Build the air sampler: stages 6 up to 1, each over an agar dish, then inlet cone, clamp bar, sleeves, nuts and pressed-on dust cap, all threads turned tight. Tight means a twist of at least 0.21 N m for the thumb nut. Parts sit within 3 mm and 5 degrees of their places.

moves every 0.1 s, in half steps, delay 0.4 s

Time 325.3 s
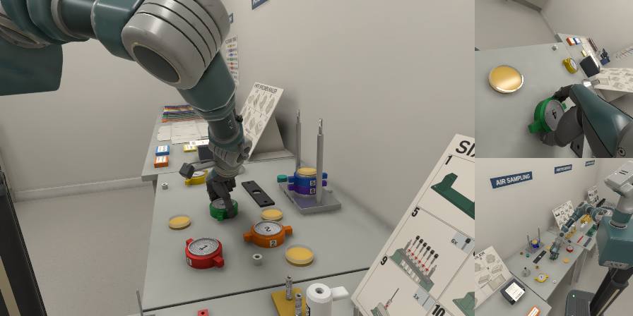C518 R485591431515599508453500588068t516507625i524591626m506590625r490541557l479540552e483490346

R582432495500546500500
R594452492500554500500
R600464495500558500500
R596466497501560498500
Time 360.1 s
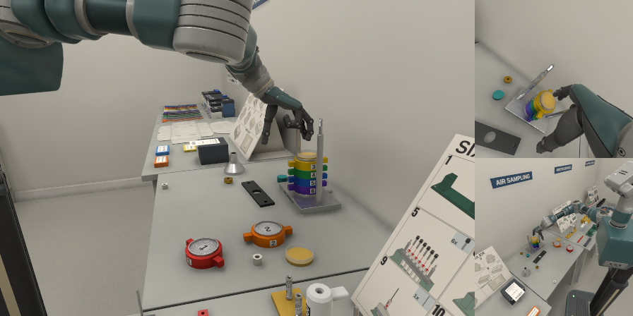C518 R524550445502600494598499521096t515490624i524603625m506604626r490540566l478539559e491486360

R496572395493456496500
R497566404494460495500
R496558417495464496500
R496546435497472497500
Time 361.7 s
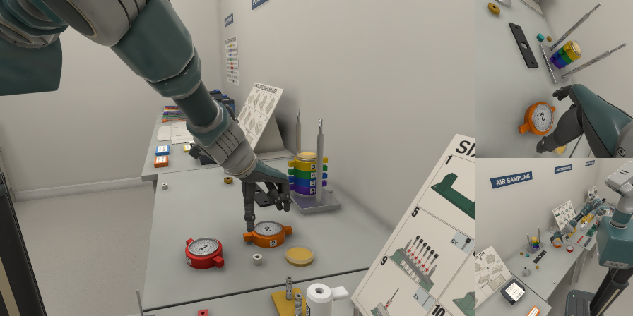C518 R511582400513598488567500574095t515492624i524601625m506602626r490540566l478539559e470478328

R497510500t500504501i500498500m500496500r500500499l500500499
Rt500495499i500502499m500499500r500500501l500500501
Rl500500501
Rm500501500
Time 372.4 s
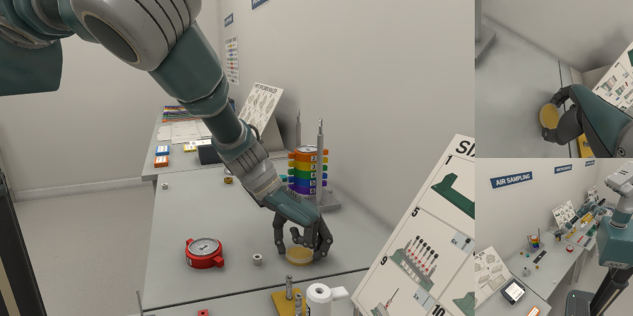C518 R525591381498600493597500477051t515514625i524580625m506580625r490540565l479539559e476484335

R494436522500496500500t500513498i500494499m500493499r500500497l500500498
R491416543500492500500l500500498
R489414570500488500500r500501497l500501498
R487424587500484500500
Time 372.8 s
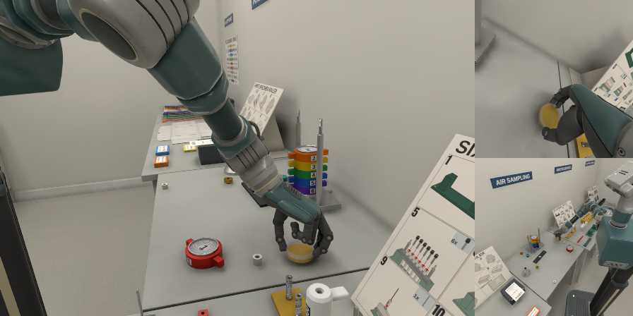C518 R525588381498600493597500477049t515515624i524579626m506578625r490540562l479539556e476483334

R485432599500482500500
R485434602500482500500r500501498l500501498
R485434602500482500500e534504540
R485436602500482500500e537504549
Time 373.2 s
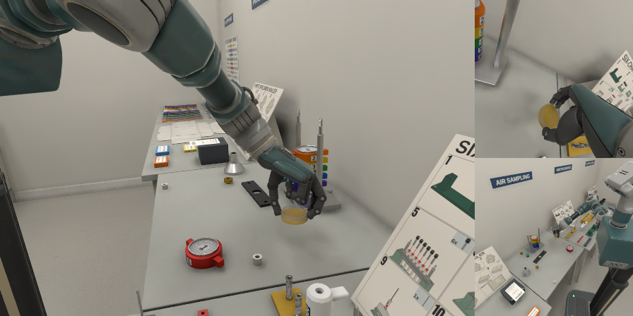C518 R524571392499600493599500484049t515515624i524579625m506578625r490540559l479540553e474479332

R485436602500482500500r499501499l500501499e539500553
R490438600500482500500
R508442600500484500500
R530452596500486500500
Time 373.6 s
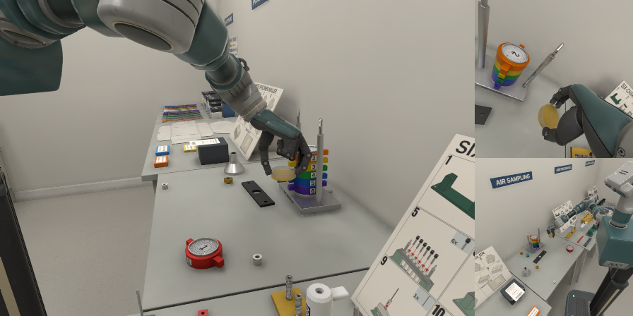C518 R521557414500600493600500498049t515515624i524579625m506578625r490541557l478541551e479481339

R563470579
R585492558
R583510538e517504547
R567520527e512504537
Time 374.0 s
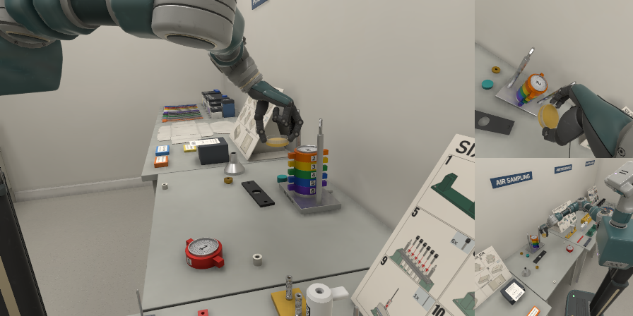C518 R522545435501600493599500510049t515515624i524579625m506578625r490542556l478542551e488481352

R541522514
R519522506
R506514500
hold
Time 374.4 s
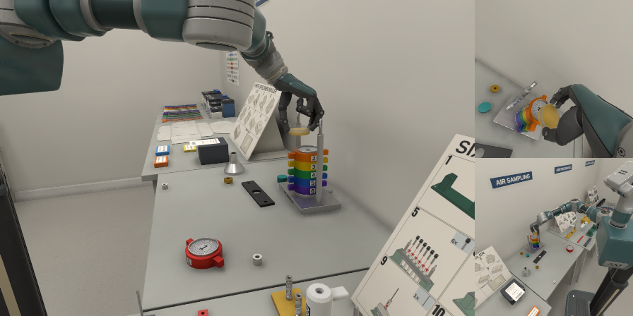C518 R538544447501600492599500512049t515515624i524579625m506578625r490542556l478542551e494482366

R496500499
hold
hold
hold
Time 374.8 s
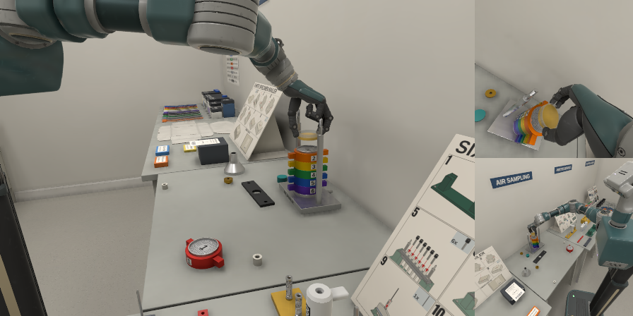C518 R543548449501600493599500512049t515515624i524579625m506578625r490542556l478542551e495484369

R497510500
R497520500
R496524502
R497522500
R497520500500500500500
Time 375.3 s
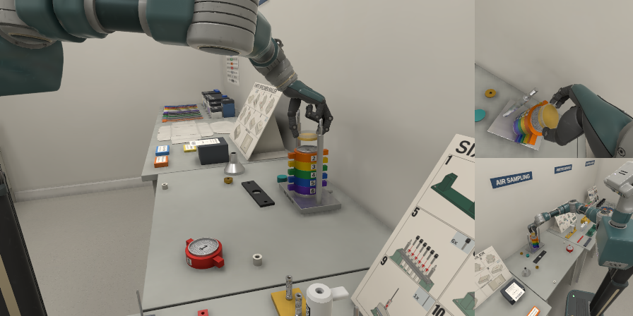C518 R543548449501600493599499512049t515515624i524579625m506578625r490542556l478542551e495484369

R497516500
R497510500
R497506500
hold
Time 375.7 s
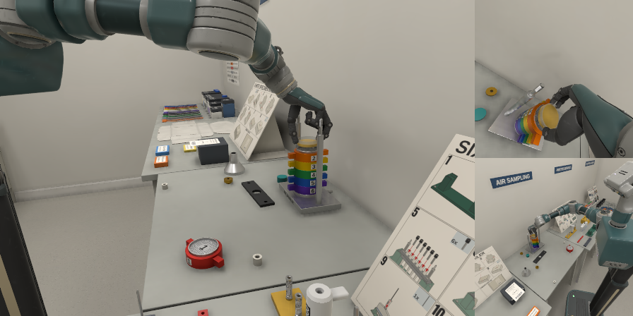C518 R543553449501600493599500512049t515515624i524579625m506578625r490542556l478542551e495486370

hold
hold
Rt500507499i500497500m500496499
Rt500501500i500499500m500499500
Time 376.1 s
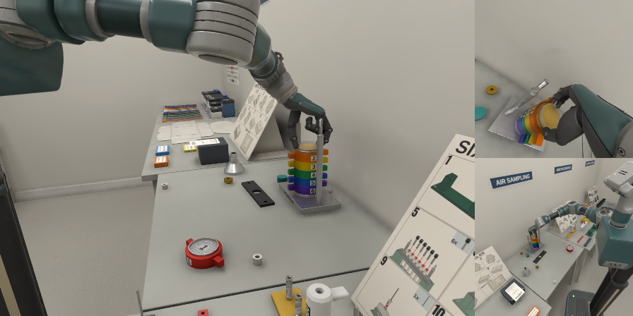C518 R543556449501600493599500512049t515515624i524579625m506578625r490542556l478542551e495487370

Rt500499500i500501500m500501500
Rt500499500i500502500m500502500
Rt500498500i500503500m500503500
Rt500498500i500503500m500503500
Rt500492500i500508500m500508500r500500503l500498503
Rt500488500i500513500m500513500r500499503
Rt500484500i500517500m500516500r500498507l501498506
Rt500484500i500516500m500516500l501500504
Rl501500503
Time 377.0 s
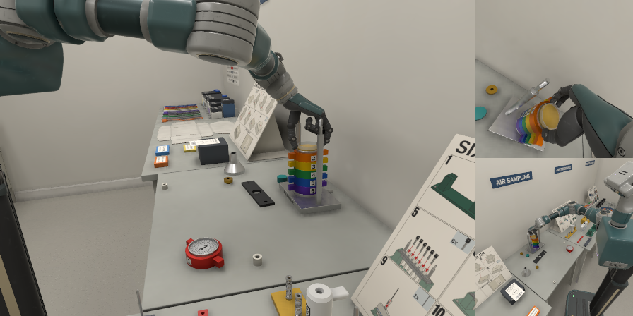C518 R543556449501600493599500512055t515512624i524582625m506581625r490542556l478542551e495487370

Rr500500502l500500502
Rr500500502
Rl500500502
Rr500500502
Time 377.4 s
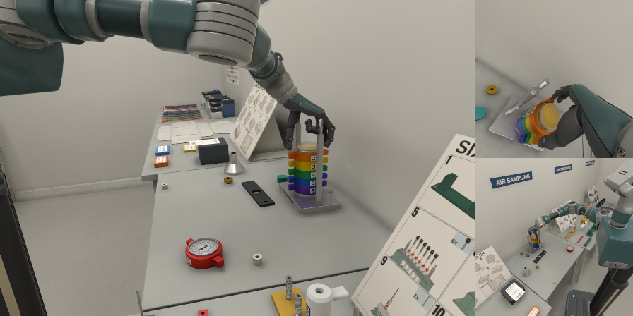C518 R543556449501600493599500512089t515495625i524600625m506598626r490540562l478540556e495487370

Rl501500501
R497488500
R497470500l501499501
R477452496500498500500
R443444490500496500500
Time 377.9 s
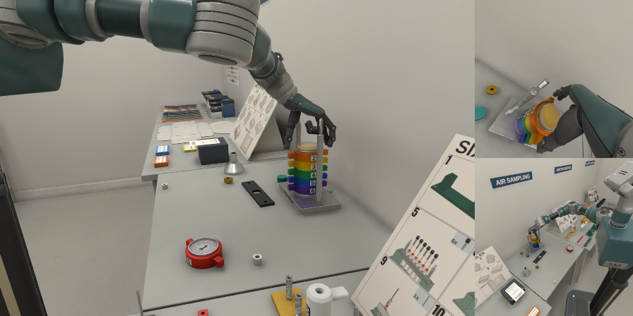C518 R543556449501600493599500512096t515490624i524604625m506603626r490540565l478540559e495487370

R413458477500494500500e489478458
R397490463
R397520444497502500500
R408542430494508500500
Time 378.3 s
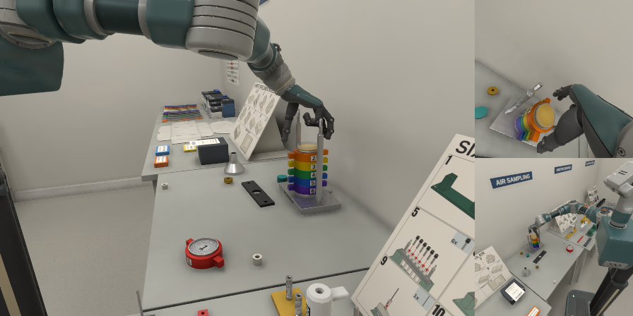C518 R540549448501600493599500513096t515490624i524604625m506604626r490540566l479539560e494485368

R420550419494512500500
R426552414494514500500
R428552413494516500500e470500450
R429554414494516500500e470500455
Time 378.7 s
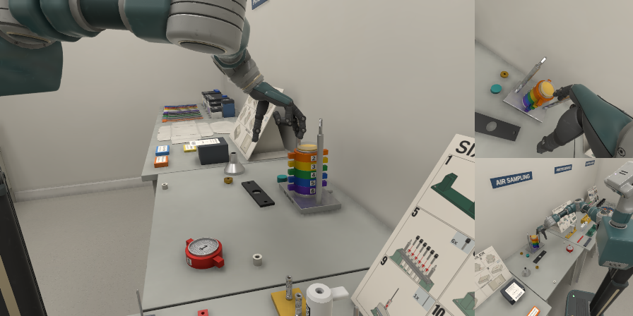C518 R519548438502600492599499514096t515490624i524604625m506604626r490540566l479539560e491483358

R429554414494516500500e469500454
R428554413496516502500e467498455
R429552414496516502500e469498462
R429552414494516500500e472500468
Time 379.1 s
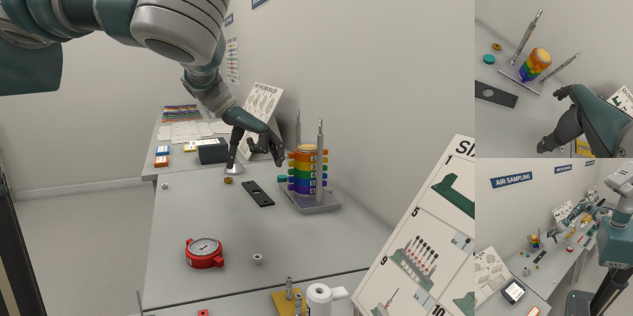C518 R504559419501599488600500503096t515490624i524604625m506604626r490540566l479539560e484484346

R435548419494514500500e477498475
R445542433496512499500
R457530449497510500500
R469520465497506500500
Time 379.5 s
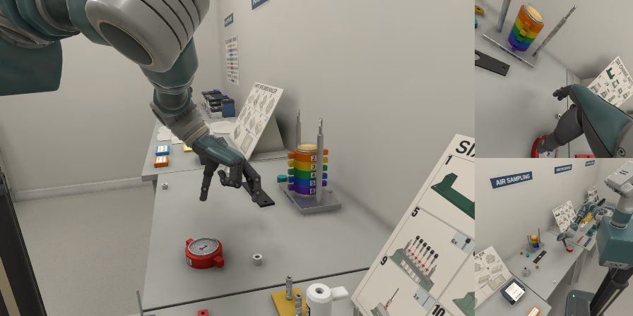C518 R489571400498599486600500491096t515490624i524604625m506604626r490540566l479539560e478485338

R483512480499504502500
hold
R497500500
hold
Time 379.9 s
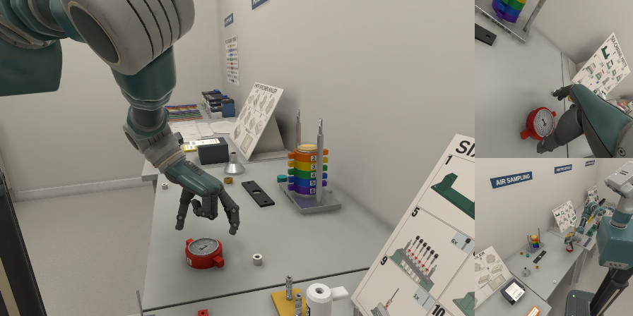C518 R478579386497599483598500482096t515490624i524604625m506604626r490540566l479539560e474485333

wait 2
R499514502t500504501i500495501m500498500
R499528502m500496500
R497538500498498499500t500503501i500498501m500500499
R497542500t500506501i499499500m500499500r500500499l500500499
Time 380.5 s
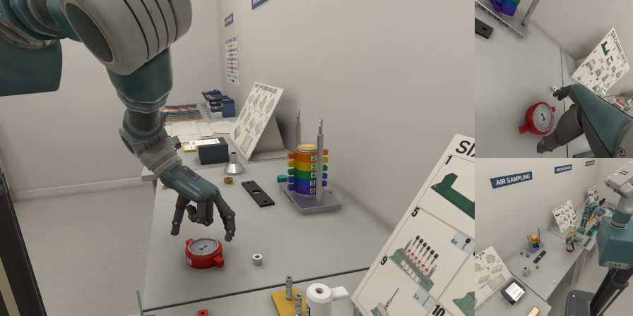C518 R477580385496598483598500481096t515490624i524604625m506604626r490540566l479539560e474485333

R499534502t500501500i500499500m500498500r500501500l500501500
R498522499t500503500l500500499
R497510500t500506501i500497500m500495500r500501498l500500498
Rt500499500i500500499m500499500r500500501l500499500
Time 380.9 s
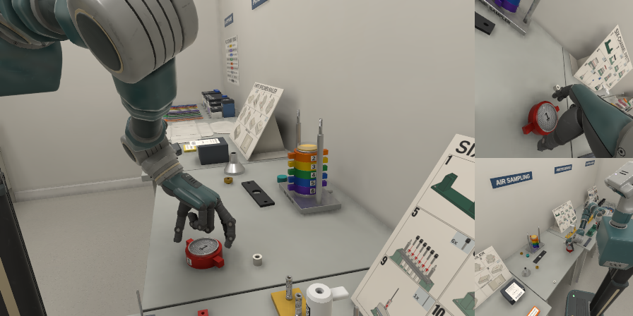C518 R477585385497598483598500482092t515494625i524600626m506601625r490540566l479539560e475488335

Rr500500501l500500501
Rt500495499
Rt500499499i500497500m500497500
Rt500506499i500491500m500491500
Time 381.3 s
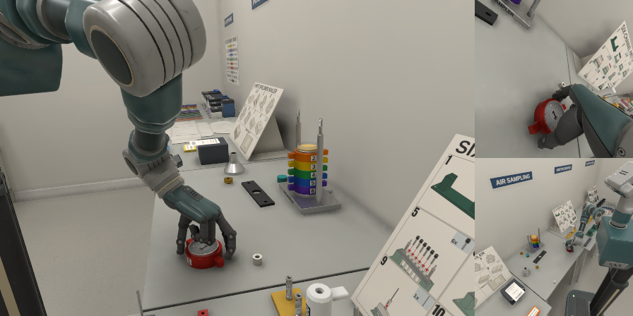C518 R477591385497598482598500482086t515498625i524598626m506599625r490541566l479539559e476492337

Rt500511500i500487501m500488500
Rt500511500i500494500m500489500
Rt500505500i500495500m500495500
Ri500499500m500499500r500500499
